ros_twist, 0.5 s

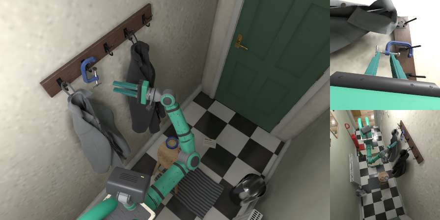R 460 422 1547, -47 88 10, 20 0 98, 35. Camera 81 -221 2482, 39 33 -86, 63 -77 -1

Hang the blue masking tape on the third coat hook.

twist: {linear: {x: 0.045, y: -0.104, z: -0.196}, angular: {x: -0.40, y: 0.21, z: -0.34}}
gripper: {position: 0.038}
